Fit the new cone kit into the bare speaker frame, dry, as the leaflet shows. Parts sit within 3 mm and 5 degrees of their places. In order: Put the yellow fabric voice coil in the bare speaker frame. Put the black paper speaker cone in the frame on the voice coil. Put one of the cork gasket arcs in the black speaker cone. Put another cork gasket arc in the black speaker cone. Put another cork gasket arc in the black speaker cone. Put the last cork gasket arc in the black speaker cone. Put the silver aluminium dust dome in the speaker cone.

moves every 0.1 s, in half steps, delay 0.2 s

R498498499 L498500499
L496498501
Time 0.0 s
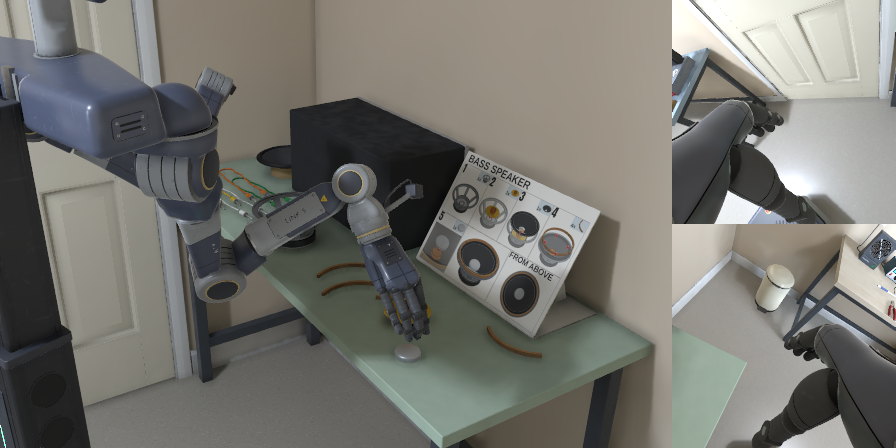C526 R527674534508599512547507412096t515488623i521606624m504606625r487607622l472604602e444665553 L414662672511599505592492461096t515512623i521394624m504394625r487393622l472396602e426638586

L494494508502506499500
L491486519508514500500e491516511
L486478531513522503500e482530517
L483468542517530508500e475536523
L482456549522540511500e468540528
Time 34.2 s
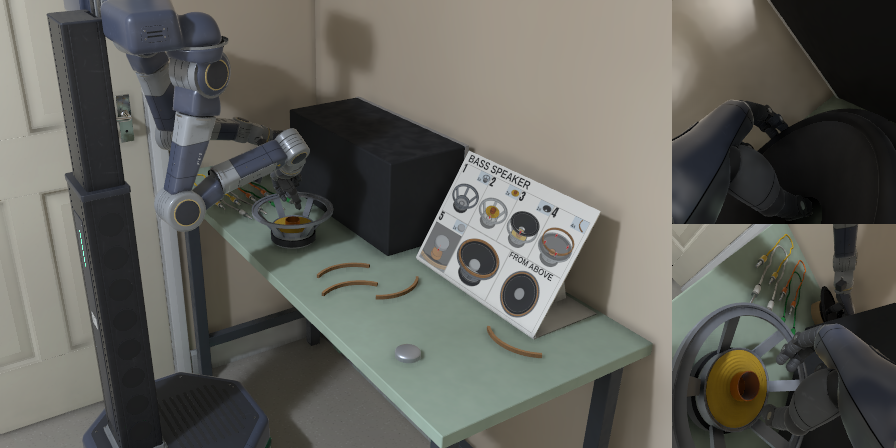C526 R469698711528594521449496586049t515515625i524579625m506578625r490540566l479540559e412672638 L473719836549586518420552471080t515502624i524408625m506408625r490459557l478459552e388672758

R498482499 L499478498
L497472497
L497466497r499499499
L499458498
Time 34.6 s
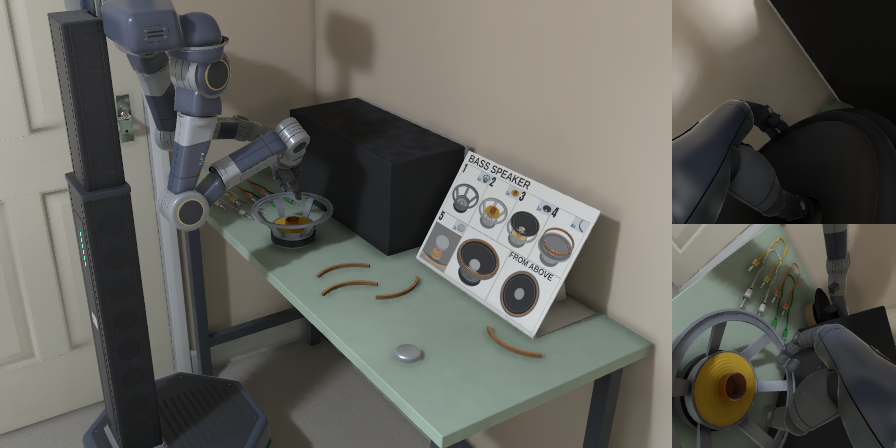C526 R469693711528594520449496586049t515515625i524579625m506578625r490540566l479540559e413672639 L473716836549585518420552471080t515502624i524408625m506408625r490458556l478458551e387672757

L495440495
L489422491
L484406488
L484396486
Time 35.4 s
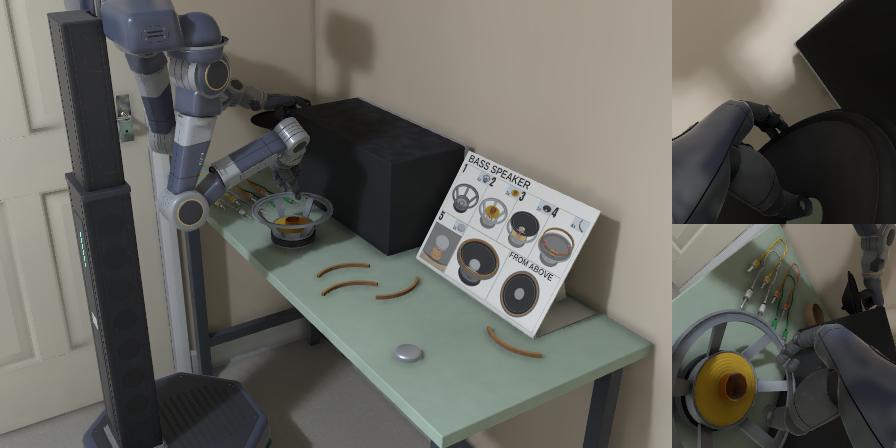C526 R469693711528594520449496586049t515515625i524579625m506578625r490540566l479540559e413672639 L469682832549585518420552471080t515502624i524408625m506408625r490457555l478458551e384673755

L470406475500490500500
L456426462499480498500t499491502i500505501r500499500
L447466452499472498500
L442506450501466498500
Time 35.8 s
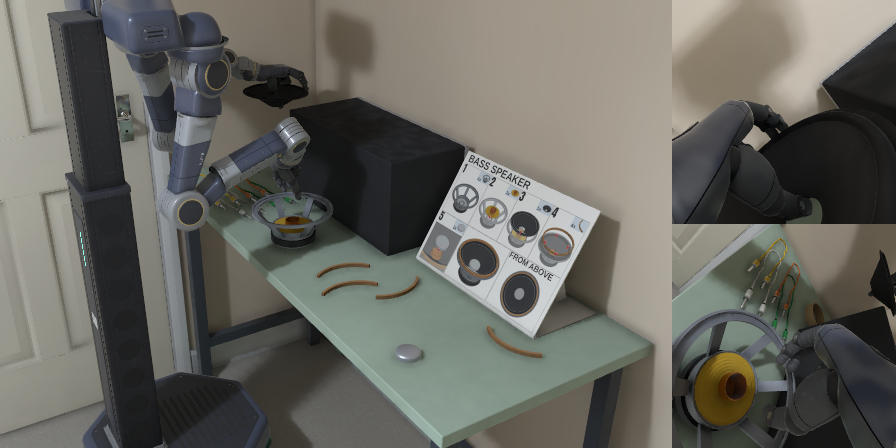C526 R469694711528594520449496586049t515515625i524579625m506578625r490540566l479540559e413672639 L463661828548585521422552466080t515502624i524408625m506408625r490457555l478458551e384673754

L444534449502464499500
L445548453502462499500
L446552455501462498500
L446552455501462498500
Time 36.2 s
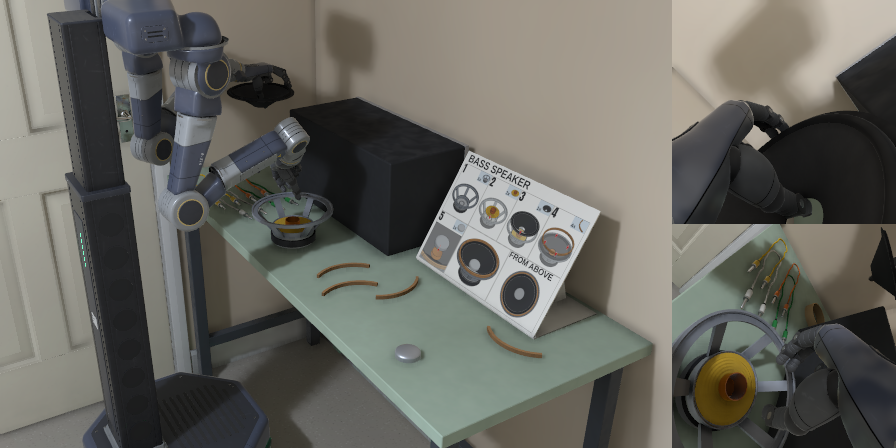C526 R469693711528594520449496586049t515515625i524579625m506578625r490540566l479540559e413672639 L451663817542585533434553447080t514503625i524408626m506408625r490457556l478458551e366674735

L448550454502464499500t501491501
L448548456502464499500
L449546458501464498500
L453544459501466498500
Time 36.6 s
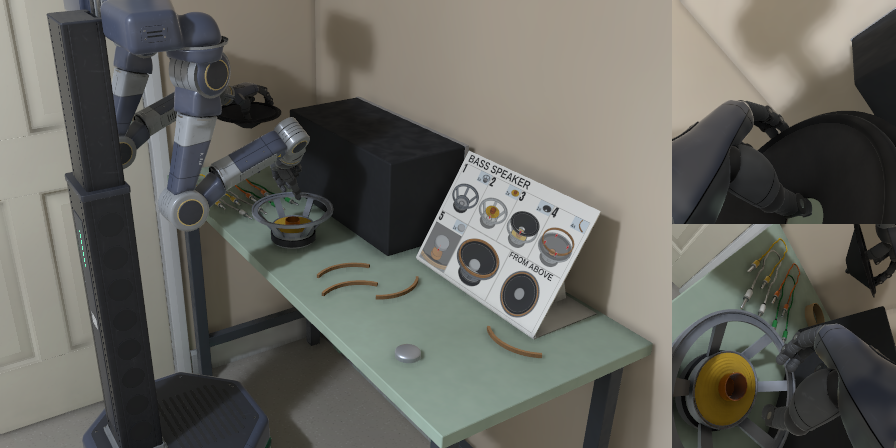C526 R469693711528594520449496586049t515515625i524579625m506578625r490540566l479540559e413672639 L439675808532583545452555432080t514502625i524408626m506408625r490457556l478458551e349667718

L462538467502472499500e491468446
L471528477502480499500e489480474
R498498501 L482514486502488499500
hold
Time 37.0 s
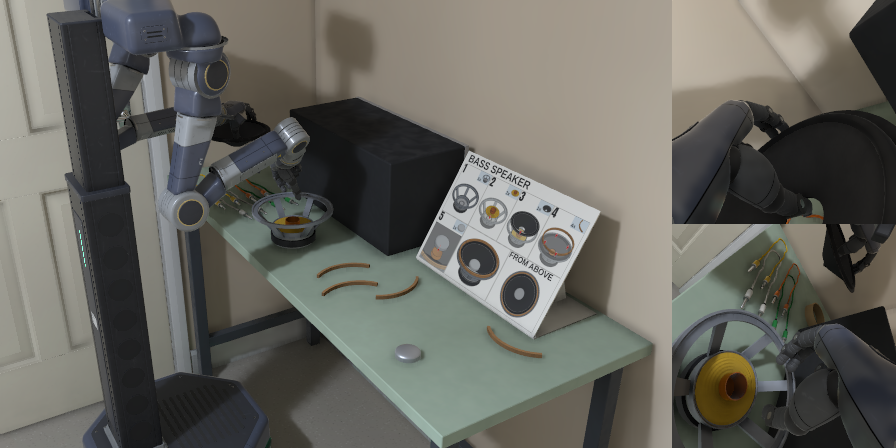C526 R469693710528594521449496586049t515515625i524579625m506578625r490540566l479540559e413672639 L429684800522583552469556423080t515502625i524408626m506408625r490457556l478458551e347659705

hold
L498500501
hold
B499496500
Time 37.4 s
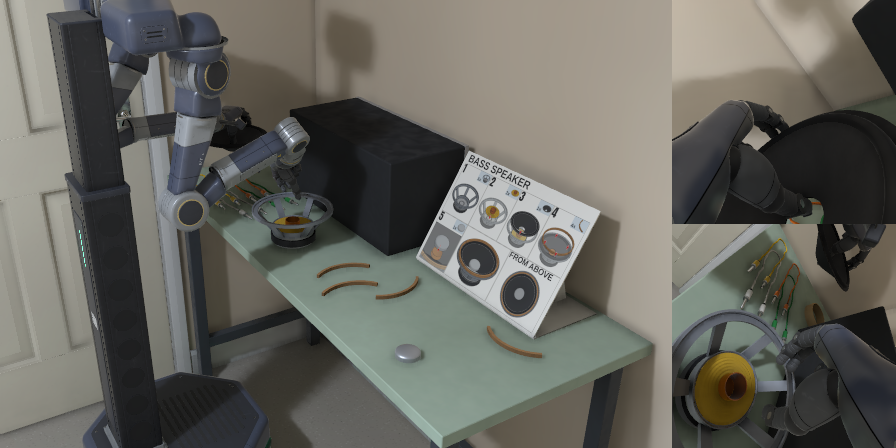C526 R469693711528594520449496586049t515515625i524579625m506578625r490540566l479540559e413672639 L428685799520582553472557423080t515502625i524408626m506408625r490457556l478458551e347659704

B497488500
B494478500
B491469500
B489460500
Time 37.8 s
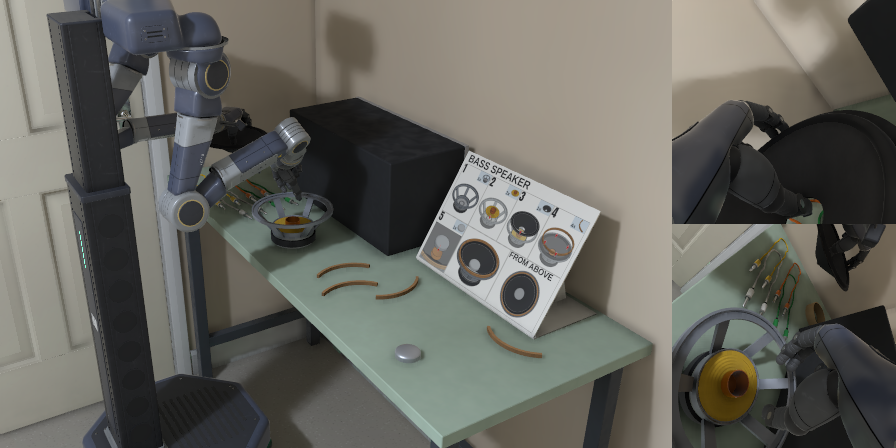C526 R470693707528594520449497586049t515515625i524579625m506578625r490540566l479540559e415672634 L429685795520582553472557422080t515502625i524408626m506408625r490457556l478458551e348659699

B487452500
B485446500
B484442501
B483439501
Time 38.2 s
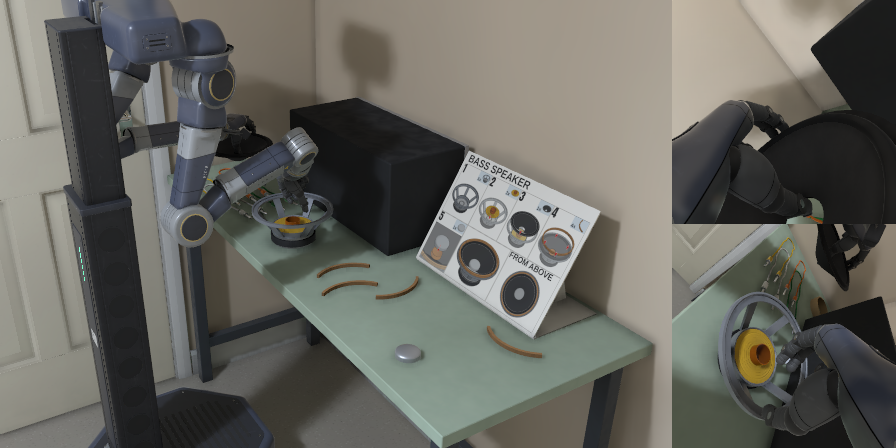C526 R476693685528594520449497586049t515515625i524579625m506578625r490540566l479540559e420672614 L435685773520582553472557423080t515502625i524408626m506408625r490457556l478458551e354659678

B483437500
B483437500
B483438500
Lt502492501i500505500 B483441500
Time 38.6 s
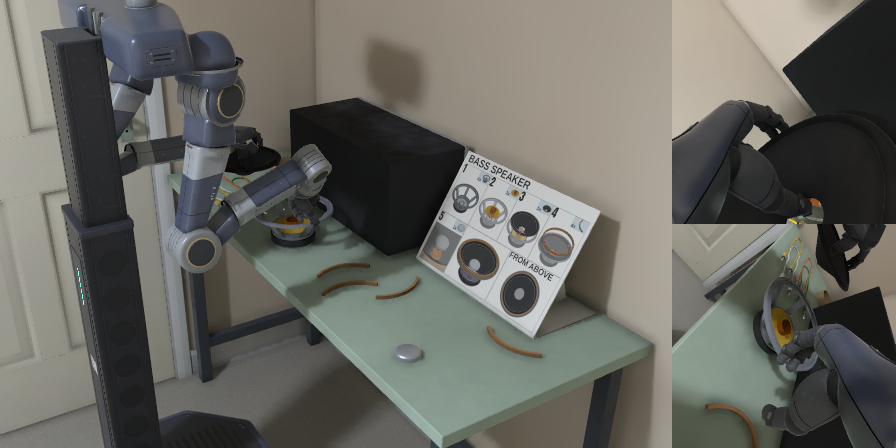C526 R484693657528594521449496586049t515515625i524579625m506578625r490540566l479540559e428672586 L442685745520582553473557423080t515502625i524408626m506408625r490457556l478458551e361659650

B485446500
B487451500
L497502505 B489458500
Lt499491501 B491466500
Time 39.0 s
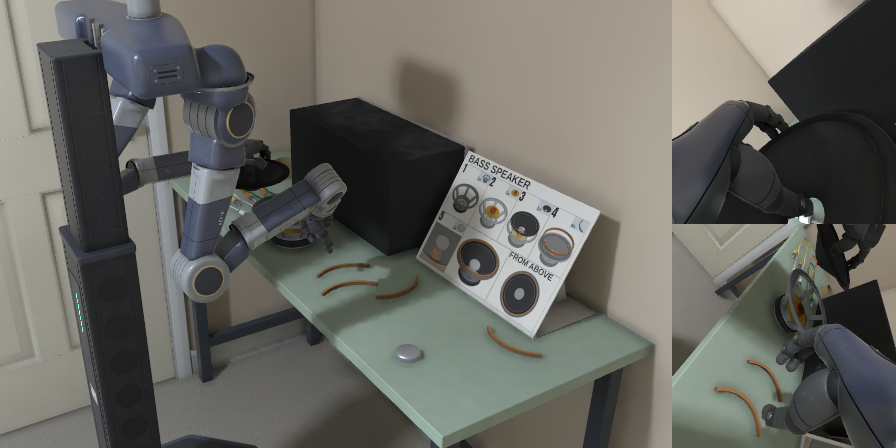C526 R491693632528594521449496586049t515515625i524579625m506578625r490540566l479540559e435672561 L449684720520582554473557423080t516503625i524408626m506408625r490457556l478458551e368659626

B493475500
B495485500
B498494500
hold
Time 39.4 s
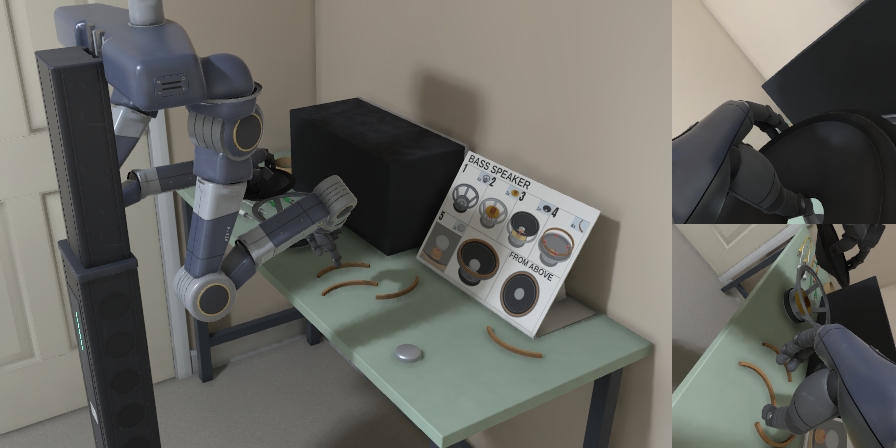C526 R494693620528594521449496586049t515515625i524579625m506578625r490540566l479540559e438672549 L452685708520582554472557423080t515503625i524408626m506408625r490457556l478458551e371659614

hold
hold
hold
hold
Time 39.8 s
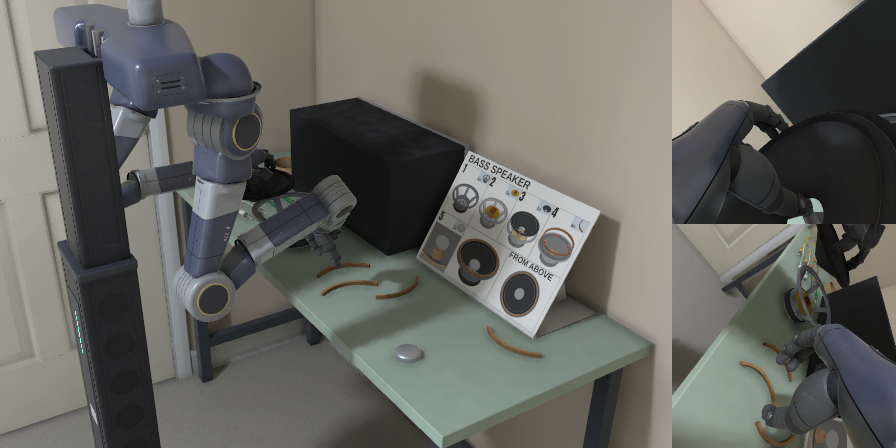C526 R494693621528594520449497586049t515515625i524579625m506578625r490540566l479540559e438672549 L452685709520582553473557422080t515503625i524408626m506408625r490457556l478458551e371659614

hold
hold
hold
L518510514e505522534
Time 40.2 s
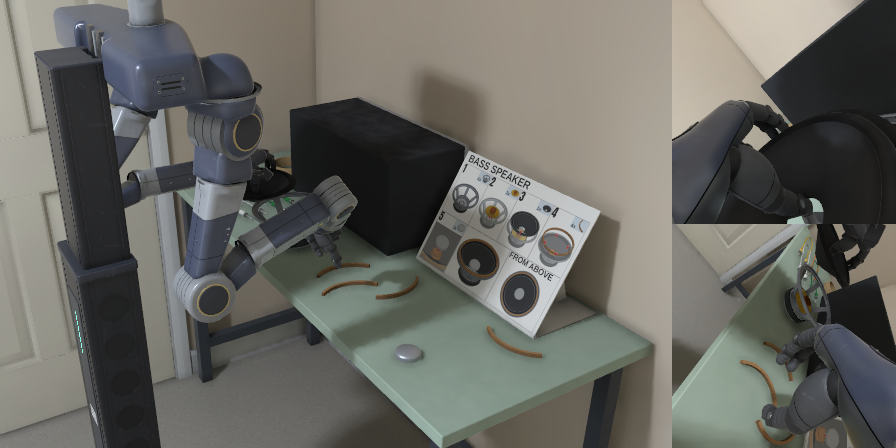C526 R494693620528594521449496586049t515515625i524579625m506578625r490540566l479540559e438672549 L452685708520582553473557423080t515503625i524408626m506408625r490457556l478458551e371659614

L541522528e519542561
L558530538
L566536542498500501500
L563534541
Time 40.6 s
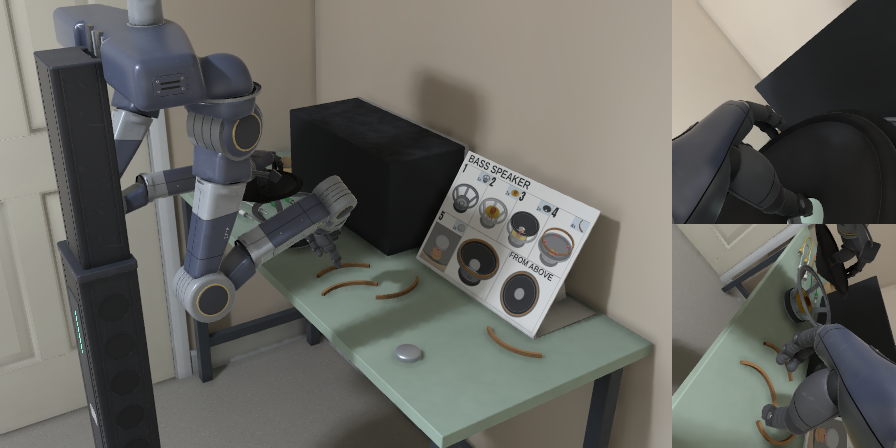C526 R494693620528594521449496586049t515515625i524579625m506578625r490540566l479540559e438672549 L460689714520582553473557423080t515503625i524408626m506408625r490457556l478458551e376666624

L555532534
L536530523
L518528512
L505516503
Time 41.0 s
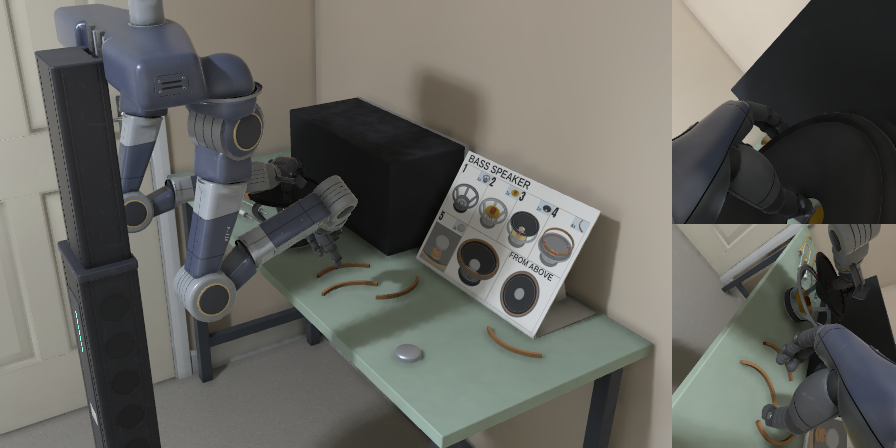C526 R494693620528594520449496586049t515515625i524579625m506578625r490540566l479540559e438672549 L473697722519583553472556422080t515503625i524408626m506408625r490457556l478458551e385672637

L499504498
hold
hold
hold
L498504499502500499500
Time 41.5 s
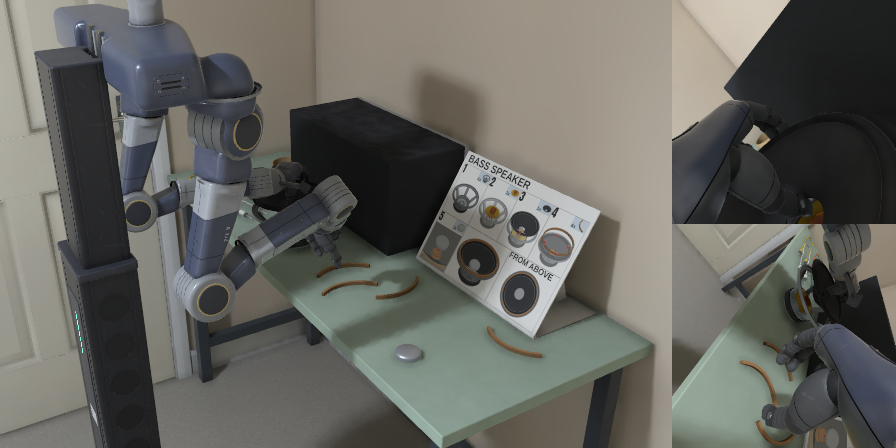C526 R494693620528594521449496586049t515515625i524579625m506578625r490540566l479540559e438672549 L473699722520583553472556422080t515503625i524408626m506408625r490457556l478458551e386672638

L498508499504500499500
L497510497506500498500
L499510496506500498500
L499510498504500499500
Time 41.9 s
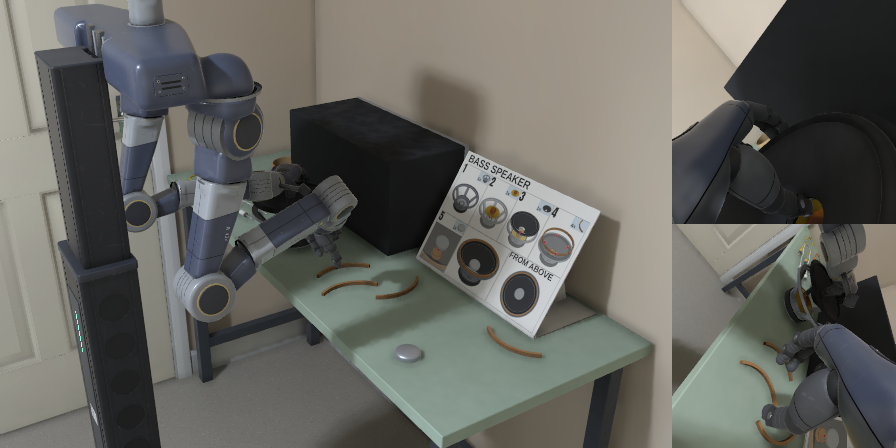C526 R494693620528594521449496586049t515515625i524579625m506578625r490540566l479540559e438672549 L473701722520581555473559424080t515503625i524408626m506408625r490457556l478458551e385672638

L499508498
L498508499
L498510499
L498508499
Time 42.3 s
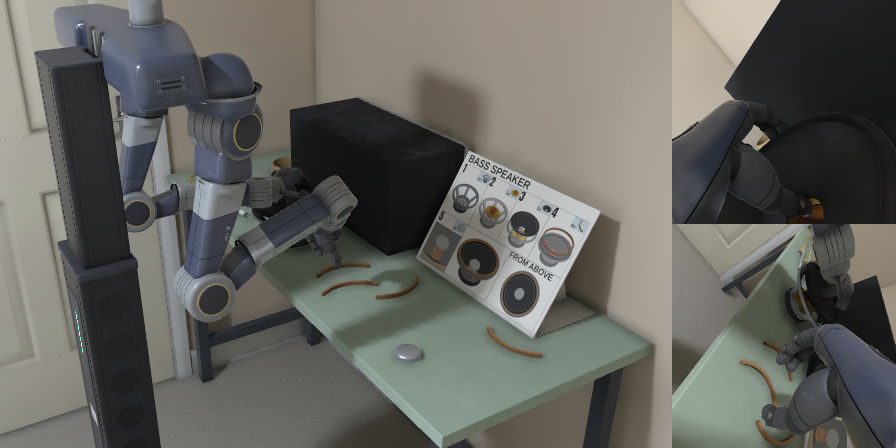C526 R494693620528594521449496586049t515515625i524579625m506578625r490540566l479540559e438672549 L473703722520580556473560425080t515503625i524408626m506408625r490457556l478458551e385672638

L498508501
L498508501
L499508498
hold
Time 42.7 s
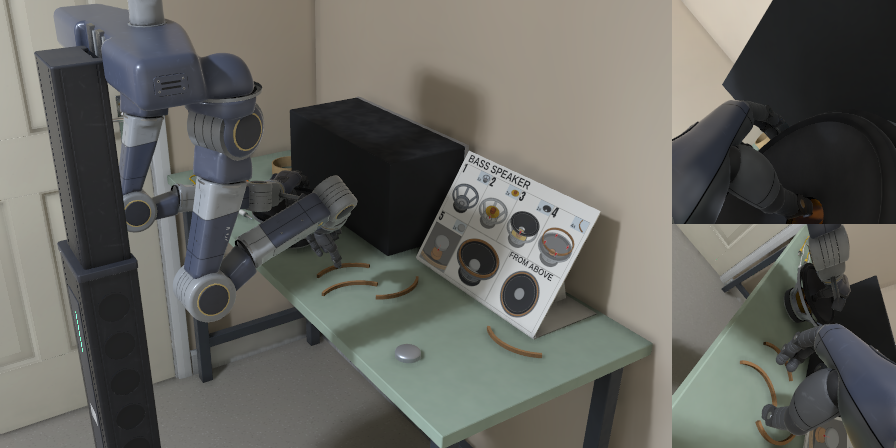C526 R494693620528594521449496586049t515515625i524579625m506578625r490540566l479540559e438672549 L473706722520580556473560425080t515503625i524408626m506408625r490457556l478458551e385672638

hold
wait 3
L496498501
hold
hold
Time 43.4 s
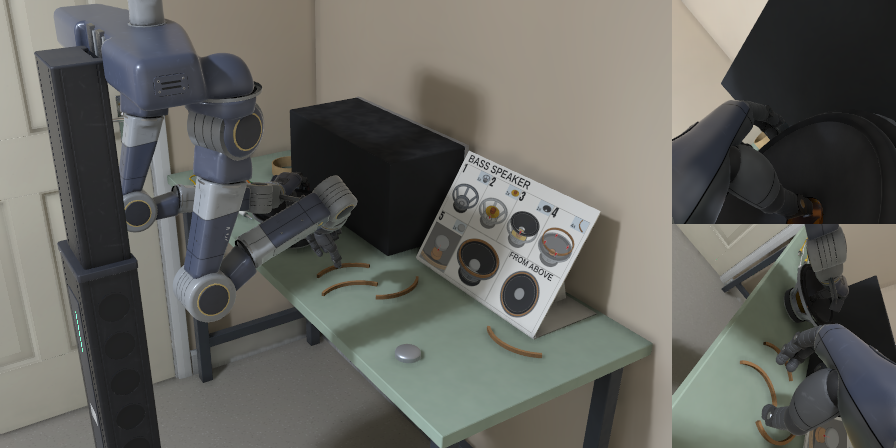C526 R494693620528594521449496586049t515515625i524579625m506578625r490540566l479540559e438672549 L473706722521580556473560425080t515503625i524408626m506408625r490457556l478458551e385672638

Lt500492500
Lt500497500i500502500m500502500
Lt500501500i500499500m500499500
Lt500502501i500498500m500498500
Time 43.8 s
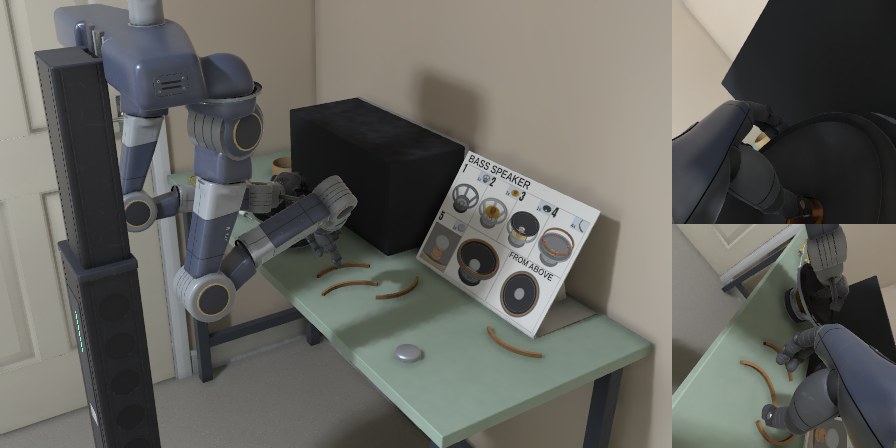C526 R494693620528594521449496586049t515515625i524579625m506578625r490540566l479540559e438672549 L473706722520580556473560425081t515504624i524408625m506408625r490457556l478458551e385672638

Lt500502501i500497500m500496500
Lt500503500i500496500m500496500
Lt500502500i500494500m500493500r500501502l500501501
Lt501500500m500495500r500502506l501502505
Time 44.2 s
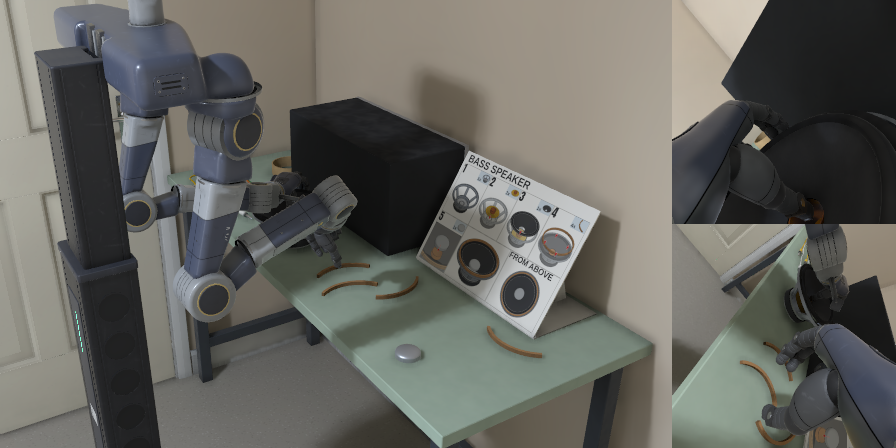C526 R494693620528594521449496586049t515515625i524579625m506578625r490540566l479540559e438672549 L473706722520580556473560425087t515507625i524404625m506404625r490457556l478458551e385672638

Lt500499500r500501504l500501504
L498494499r500503504l501502505
L498486499r500502504l501501504
L500484500l501501503
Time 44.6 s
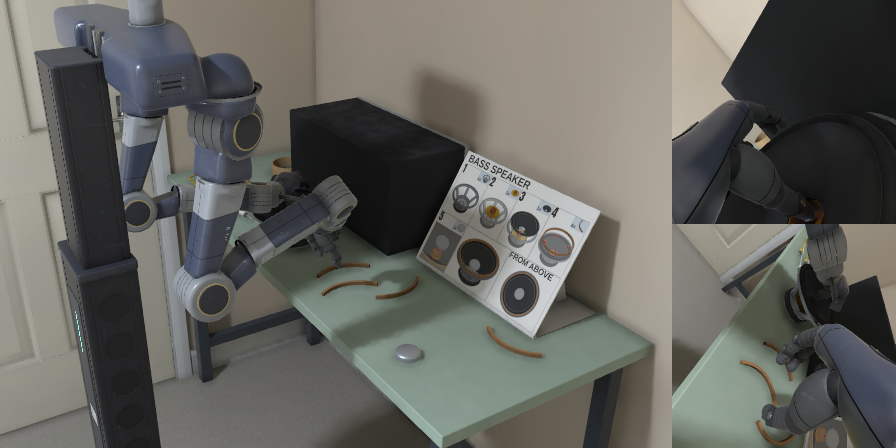C526 R494693620528594521449496586049t515515625i524579625m506578625r490540566l479540559e438672549 L473706722520580556473560425092t515506625i524400625m506400625r490459561l478460555e385672638

L501486504
L502488508r500500502l500500501
L503494510l500500501
L503496510r500499501
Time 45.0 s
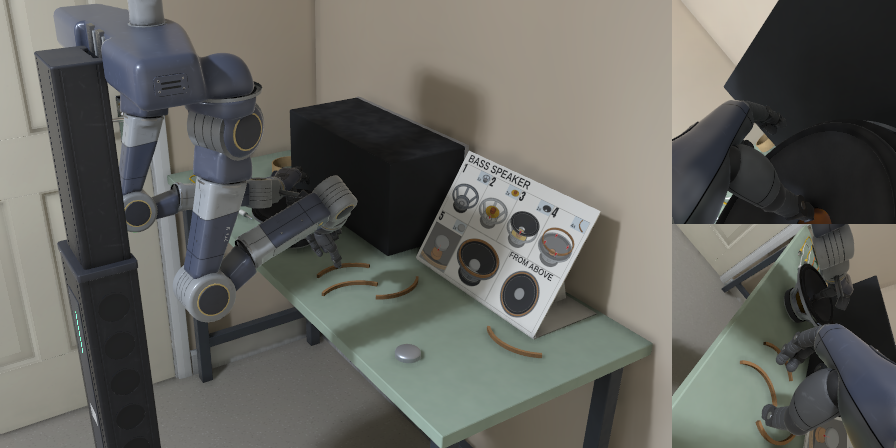C526 R494693620528594521449496586049t515515625i524579625m506578625r490540566l479540559e438672549 L474703723520580556473560425092t515507624i524400625m506399625r490461564l479461559e386673639

L500498508r500499501
L500498508i500499500
L502500508
L502498508
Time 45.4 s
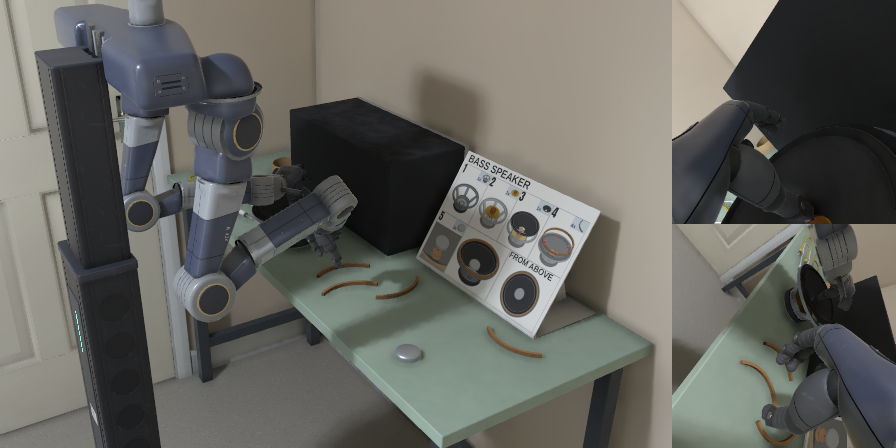C526 R494693620528594521449496586049t515515625i524579625m506578625r490540566l479540559e438672549 L474702725520580556473560425092t515507624i524399625m506399625r490460566l478461559e387673640

L500496506
L499484502
L496470495
L493464481
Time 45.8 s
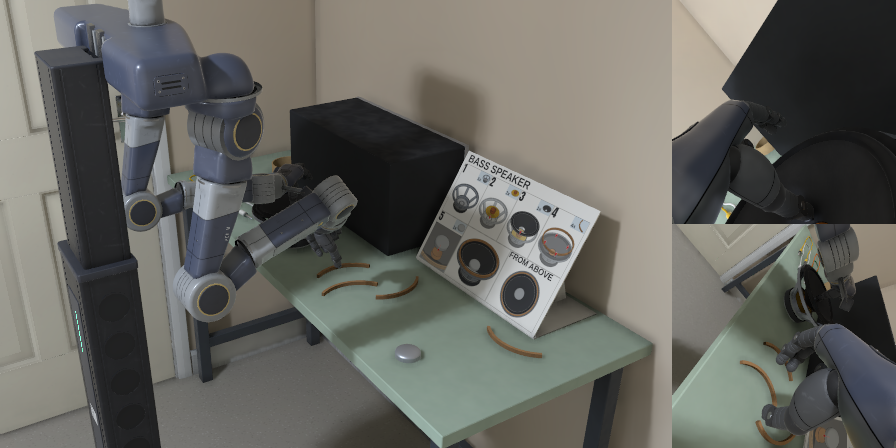C526 R494693620528594521449496586049t515515625i524579625m506578625r490540566l479540559e438672549 L475701727520580556473560425093t515507624i524399625m506399625r490460566l478461559e387673641

L487464466
L481466447
L474470428
L472474423
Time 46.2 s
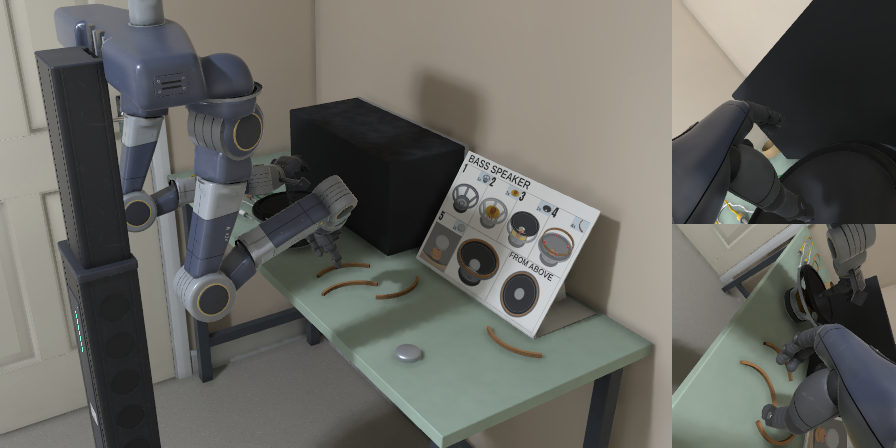C526 R494693620528594520449496586049t515515625i524579625m506578625r490540566l479540559e438672549 L472693720521580556473560425093t515507624i524399625m506399625r490460566l478461559e383672636

L474476428e463478458
L478480442
L481486455
L490492472
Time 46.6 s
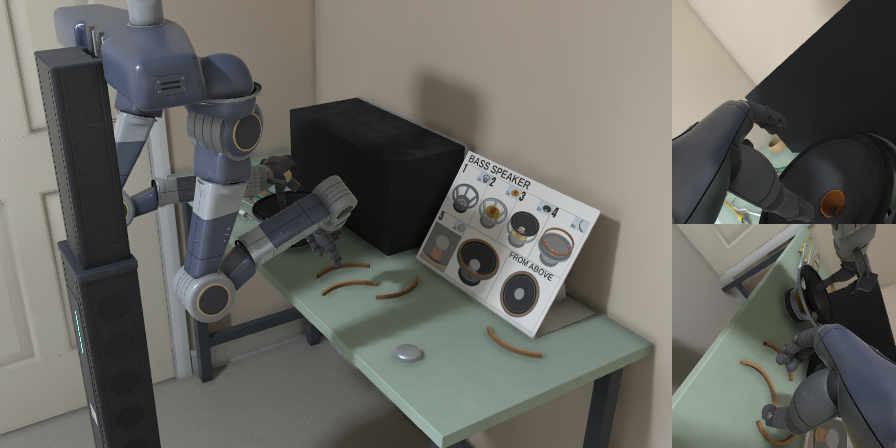C526 R494693620528594521449496586049t515515625i524579625m506578625r490540566l479540559e438673549 L467688704520580556473560425093t515507624i524399625m506399625r490460566l478461559e375667627

hold
hold
L498500501
hold
L496500507
